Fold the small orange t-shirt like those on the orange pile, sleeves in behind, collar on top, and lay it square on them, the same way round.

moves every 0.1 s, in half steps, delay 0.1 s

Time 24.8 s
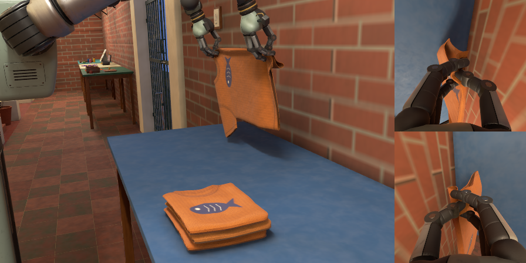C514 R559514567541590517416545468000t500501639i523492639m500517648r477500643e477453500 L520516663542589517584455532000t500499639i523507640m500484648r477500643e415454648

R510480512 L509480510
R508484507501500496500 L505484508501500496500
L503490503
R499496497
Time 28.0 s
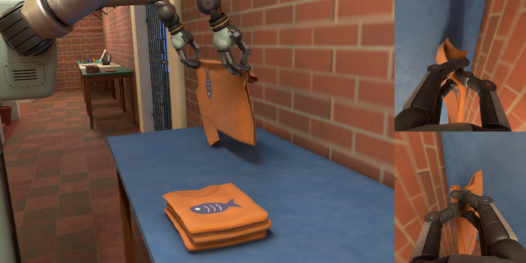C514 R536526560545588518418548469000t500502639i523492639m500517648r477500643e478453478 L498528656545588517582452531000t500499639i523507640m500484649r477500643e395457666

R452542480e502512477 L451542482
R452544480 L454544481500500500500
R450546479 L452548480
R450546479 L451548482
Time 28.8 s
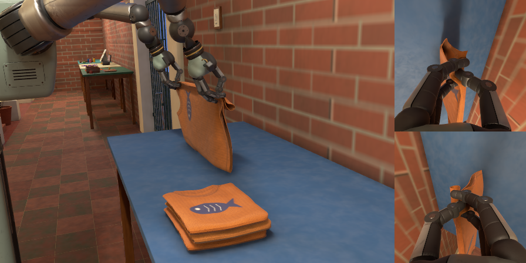C514 R516546552545588518418548469000t500502639i523492639m500517648r477500643e480460469 L477548648545588518582452531000t500499639i523507640m500484649r477500643e386465673

R454552481 L455552483
R456552481 L455554483
R456554481e507522498 L457554484
R458552482502500501500e506522502 L458554482
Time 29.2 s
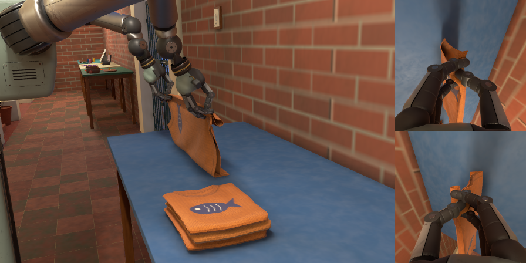C514 R507558548545588517418548468000t500502639i523492639m500517648r477500643e481466467 L468560644545588518582452532000t500499639i523507640m500484649r477500643e383471676

R458552482 L460552483
R458550482 L461550485e500524504
R458550482 L459550485e501520503
R461546483 L459548485
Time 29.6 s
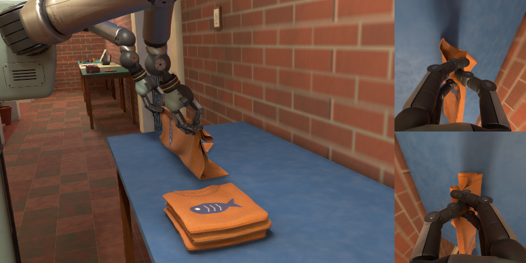C514 R498570544545588518418548469000t500502639i523492639m500517648r477500643e483471468 L459571640544588518582452532000t500499639i523507640m500484649r477500643e382476678

R460546481 L459548485
R460542483 L461544483e491542507
R461540483 L463540484e490546509
R461538483 L463538486502500501500
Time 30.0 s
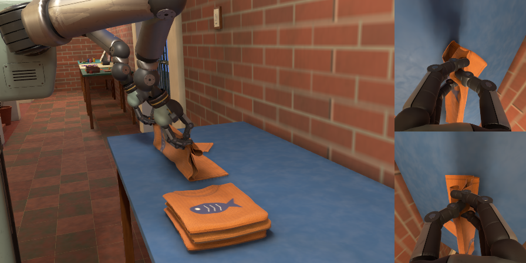C514 R489580541545588518418548469000t500502639i523492639m500517648r477500643e484478470 L451582637544588518582452532000t500499639i523507640m500484648r477500643e380483679

R463534484 L464534487
R465532485 L465532485
R467530485e502538507 L465532485e483536506
R467528485e501546496 L466530487e476542506
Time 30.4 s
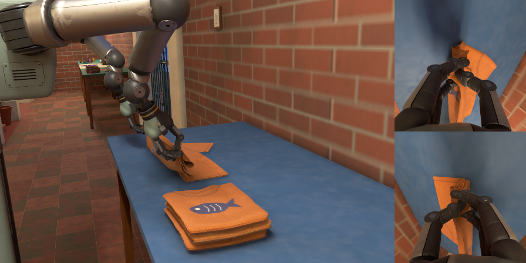C514 R482588538545588518418548469000t500502639i523492639m500517648r477500643e486484473 L443590634544588518582452532000t500499639i523507640m500484648r477500643e379490680

R469526486e500542500 L470526489e479532505
R473524488 L474524490e486522503
R474522488 L476522489e489518502
R478518490 L478518490e489514502
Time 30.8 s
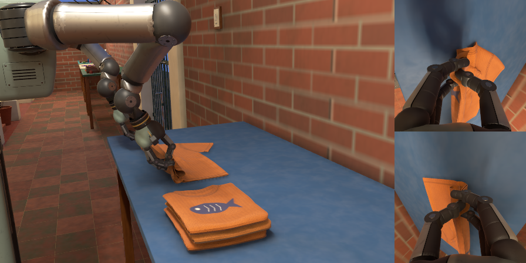C514 R476593536545588518418548469000t500502639i523492639m500517648r477500643e486492473 L437595632544588518582452532000t500499639i523507640m500484648r477500643e375497680

R480514490 L479516492e490512503
R482514491 L481514493e490510503
R486510492 L485510494e490508503
R491504495 Le495504502
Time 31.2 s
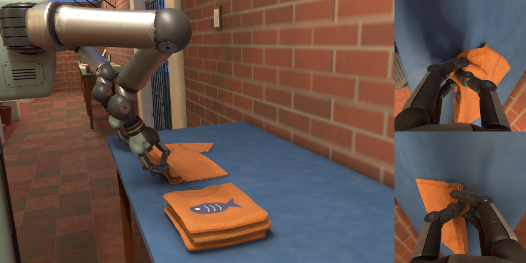C514 R471598534545588518418548468000t500502639i523492639m500517648r477500643e486496475 L432600630544588518582452532000t500499639i523507640m500484648r477500643e373500681

L496502499
hold
hold
hold
R494502498 L495500496
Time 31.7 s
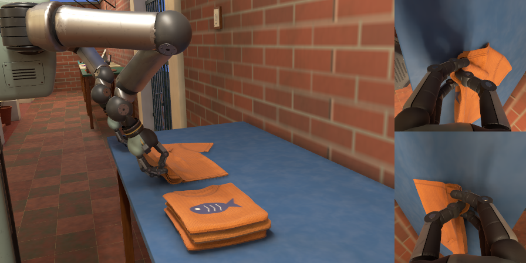C514 R470599533545588518418548468000t500502639i523492639m500517648r477500643e486497475 L431601629544588518582452532000t500499639i523507640m500484648r477500643e372500681

R489504496 L491504495
R486506492 L488508493498502499500e478514502
R484508492 L485508494e470516501
R483510494 L481508493e478514500
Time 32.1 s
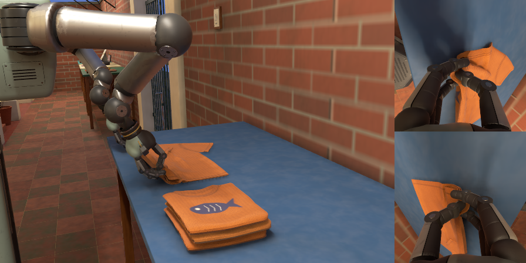C514 R469600532545588518418548468000t500502639i523492639m500517648r477500643e486498477 L430602629544588518582453531000t500499639i523507640m500484648r477500643e370502681

R484508492 L483508494
R486508491 L487508495
R489506494 L491504496
L494502498
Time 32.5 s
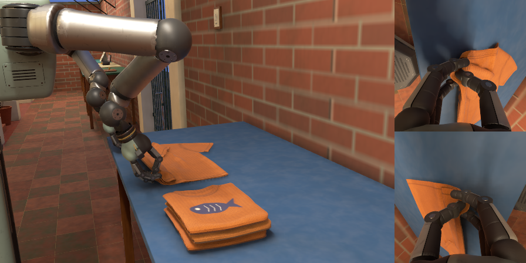C514 R466602531545588518418548468000t500502639i523492639m500517648r477500643e486501478 L427604627544588517582453531000t500499639i523507640m500484648r477500643e367504681

hold
hold
hold
R496498499t500515490i500502501m500475490r500493497 L499498497t500485490i500499500m500525490r500507496
Rt500505498i500508504m500482494r500500501 L497496497t500495498i500493504m500518494r500501500
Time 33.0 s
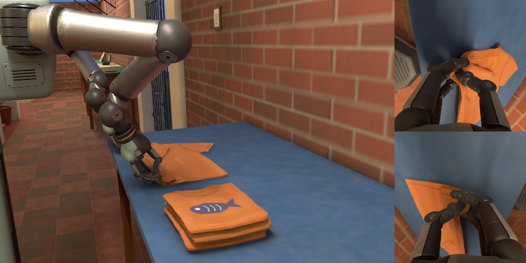C514 R465603531545588518418548468000t500501639i523492639m500517648r477500643e486502479 L426604627544588517582453531000t500499639i523507640m500484649r477500643e366504681

R497496497t500489504i500518506m500493497r500510503 Lt500511504i500483506m500507497r500490502
R497496497t500487505i500516506m500493498r500509503 Lt500512506i500485506m500506498r500491503
R497496497t500483506i500517505m500496498r500512503 L496496499t500517505i500483504m500503497r500488502
R496496499t500487504i500507502m500495498r500507502 Lt500513505i500489503m500504498r500493502
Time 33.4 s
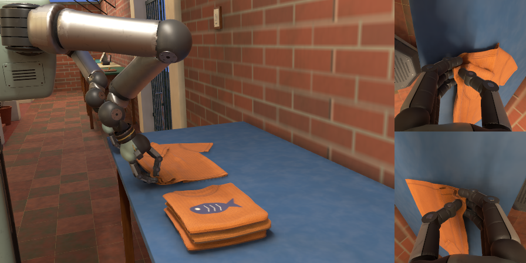C514 R465602531545588518418548469004t500493643i523507645m500514648r477509646e486501479 L426604627544588518582452532003t500507643i523493645m500487648r477492646e366504681

Rt500488502i500506500m500500498r500506500 Lt500513502i500492501m500499498r500494500
R496496499t500498500i500501500m500501500r500501500 L499496497t500503501i500499500m500499500r500498500
Rt500498499i500504500m500505500r500503499 L497496497t500503499i500498499m500494500r500496500
R496496499t500500499i500502500m500504501r500501500 L497496497t500499499i500499500m500496501r500498500
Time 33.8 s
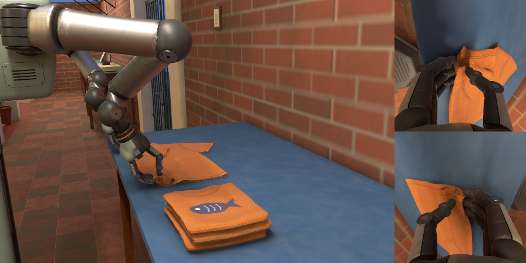C514 R465602531545588518418548469013t500482646i523514646m500513646r477515647e486501479 L426604627544588517582452531013t500518646i523485647m500487646r477486646e366504681

Rt500496499i500505500m500506500r500505500 Lt500503499i500496500m500494501r500495500
R496496499t500499500i500502500m500502500r500502500 L497496497t500501500i500498500m500498500r500499500
Rt500496500i500505500m500505500r500505500 Lt500504500i500496500m500495500r500496500
Rt500494500i500507500m500507500r500506500 Lt500507500i500493500m500493500r500493500
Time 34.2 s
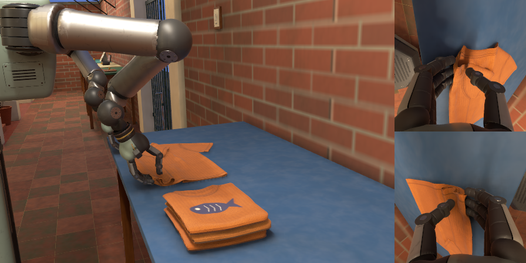C514 R464601531545588518418548469019t500480645i523518647m500517646r477518646e486501480 L425603627544588517582452532020t500520645i523482647m500482647r477482646e366504681

Rt500491500i500509500m500509500r500509500 Lt500509500i500491500m500491500r500491500e490512498
Rm500507500 Le477522498
R496496499 L496498499e474524496
Le474524496
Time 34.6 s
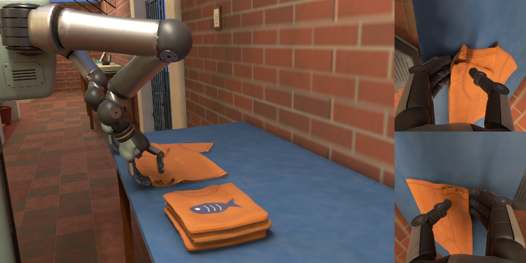C514 R464601531545588518418548469036t500473645i523526647m500526646r477526647e486501480 L425603627544588517582453532036t500527645i523474647m500474647r477474647e363506681

Le474526495
Le479522494
Le479522494
Le479522494
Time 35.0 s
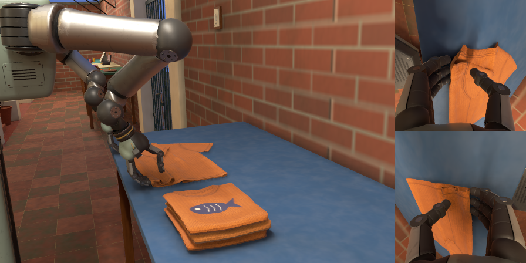C514 R464601531545588518418548469038t500471645i523527647m500527646r477527647e486501480 L425603627544588518582453532038t500529645i523473647m500473647r477473647e357511680

Le481520495
Le481522493
Le479524492
Le480522490
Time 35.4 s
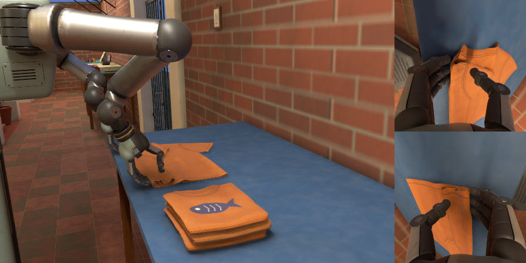C514 R464601531545588518418548469038t500471645i523527647m500527646r477527647e486501481 L425603627544588518582452531038t500529645i523473647m500473647r477473647e353516679

Rt500497500i500503500m500503500r500503500 Lt500503500i500497500m500497500r500497500
L499498497
R497496497 L497494497
R495488496 L494488498
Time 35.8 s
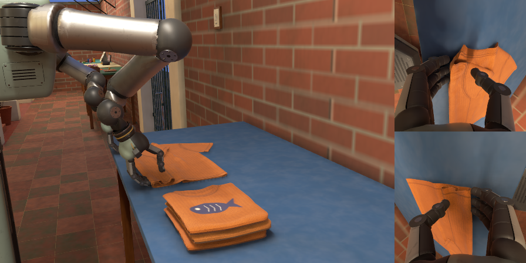C514 R464601531545588518418548469042t500470645i523529647m500529647r477529647e486501480 L425603627544588518582452531041t500530645i523471647m500471647r477471647e350519678

R493482495 L492480499
R493476495e505474521 L491476501
R494472493499500502500e505456527 L492470499
R496468494e503452525 L494466498e526504499
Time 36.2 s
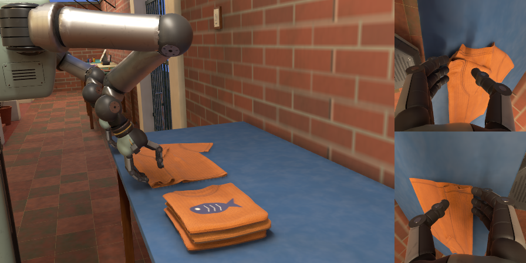C514 R463597530544588519418548468044t500469645i523530647m500530647r477530647e486498483 L424598627544588517582452531044t500531645i523470647m500470647r477470647e350517678

R500466496497500501500 L500462500499498504500e537498499
R504462500496500505500 L506460500497498507500e544504495
R509466499497500507500 L511464504499498508500e546510496
R515468501497500507500 L514466508499498508500e547480505
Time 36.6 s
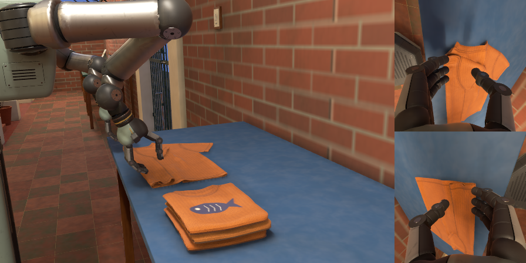C514 R464589530542589517417545468044t500469645i523530647m500530647r477530647e487488485 L424591627542589516583455533044t500531645i523470647m500470647r477470647e357518678

R516470504498498506500 L517466506497498507500e547448511
R517474506498498506500 L517468506498498506500e544444508
R517478506498500506500 L515472506e529456507
R515482506499500504500 L513478505499500504500e521470501
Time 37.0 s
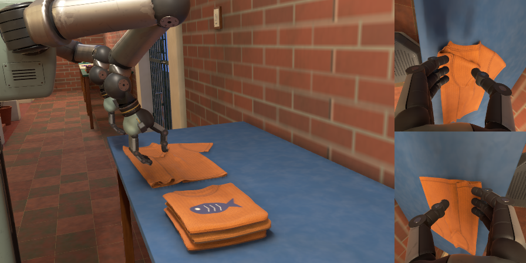C514 R468584531537591515415540466044t500469645i523530647m500530647r477530647e486481476 L428584629538591515585459534044t500531645i523470647m500470647r477470647e366510680

R509486504 L509484504499500504500e515480499
hold
L501496498
hold
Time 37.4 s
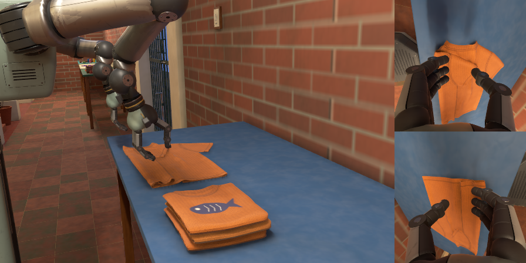C514 R470581532536592515415539466044t500469645i523530647m500530647r477530647e485478473 L430582630536592515585461534044t500531645i523470647m500470647r477470647e369505681

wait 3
R499500497 L501500496
hold
R501500498 L501498496
hold
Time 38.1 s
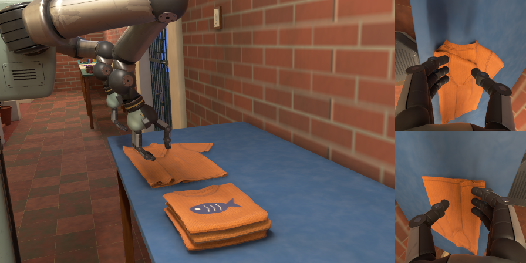C514 R470582531536592515415539466044t500469645i523530647m500530647r477530647e485479473 L430582629536592514585461534044t500531645i523470647m500470647r477470647e369505680

hold
L498498499
R503498499499500502500 L504498500
R509498504499500504500 L517498500499500502500e518492496
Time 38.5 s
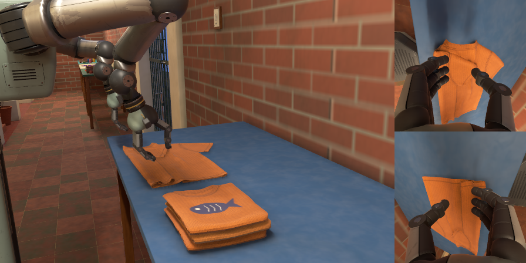C514 R470582531536592515415539466044t500469645i523530647m500530647r477530647e485479472 L431582629536592514585461534044t500531645i523470647m500470647r477470647e370505680

R517500506499500504500 L530498500498500506500e529484498
R522500508498500506500 L539498504497500507500e534478496
R531500509497500507500 L547498505497500507500e541474492
R534500511496500509500 L554498505497500507500e545468493
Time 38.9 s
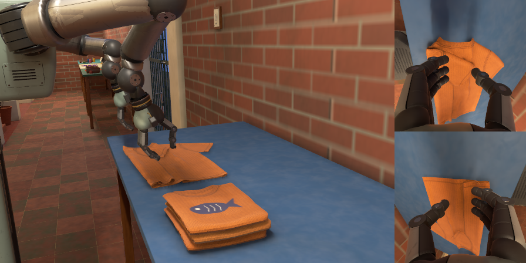C514 R474582533533594513413535465044t500469645i523530647m500530647r477530647e484478469 L438582630532594513587465535044t500531645i523470647m500470647r477470647e375502680

R537502514496500509500 L560498505496500509500e554462488
R541502515496500509500 L568498506496500509500e559458484
R543504516496500511500 L572500508496500511500e563460479
R545504517496500511500 L574502507496500511500e568460472
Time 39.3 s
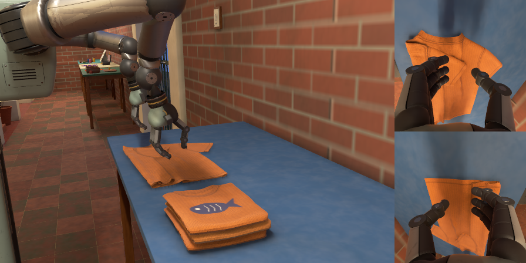C514 R483582536525596510411527464044t500469645i523530647m500530647r477530647e484478467 L452582632525596510589473536044t500531645i523470647m500470647r477470647e386494677

R545506517498500512500 L578500508493500512500e568470468
R547506518497500514500 L580500509493500512500e565484464
R545508517495498513500 L579504506496500511500e566498461
R545508517494498511500 L577504505496500511500e569500453
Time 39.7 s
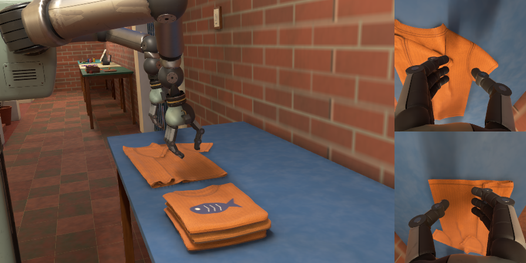C514 R493584540515599507408517464044t500469645i523530647m500530647r477530647e484479469 L469584634516599506592483537044t500531645i523470647m500470647r477470647e400488671

R545510517495500509500 L575508505496500511500
R542518514496500509500 L573516506496500509500
R537520514497500507500 L571520505498500506500
R534524513497500507500 L564528505498498506500
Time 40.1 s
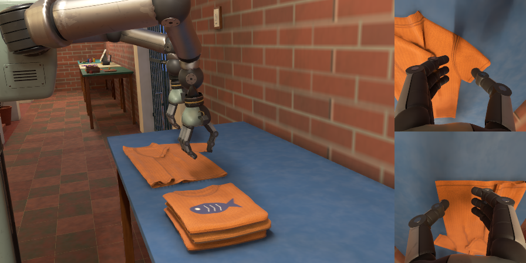C514 R503588544508600503408508463044t500469645i523530647m500530647r477530647e486481476 L486586635507600503593492537044t500531645i523470647m500470647r477470647e415489660

R532524512498500506500 L559530503498498506500
R529526509498500506500 L552530503499500504500
R524524509499500504500 L546528502499500504500
R519522507499500504500 L539528504499500504500
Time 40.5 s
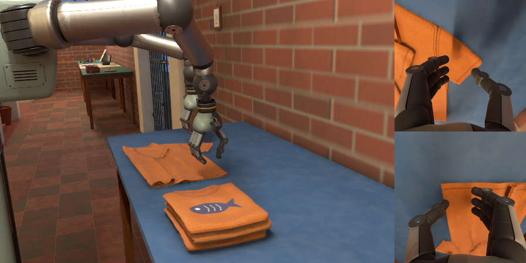C514 R510593546502600501407503463044t500469645i523530647m500530647r477530647e487485482 L498594636502600501593497537044t500531645i523470647m500470647r477470647e427494646

R515518506499500504500 L533524504499500502500
R513514505 L525518503499500502500
R507508505499500502500 L515508499
R502502501
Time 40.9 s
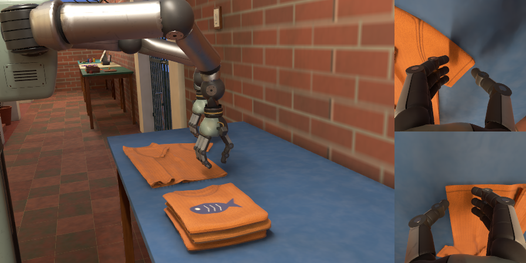C514 R513598548500600500407500462044t500469645i523530647m500530647r477530647e487488487 L506599637499600500593501537044t500531645i523470647m500470647r477470647e435500630

L496498500
L493498502
R497498501
hold
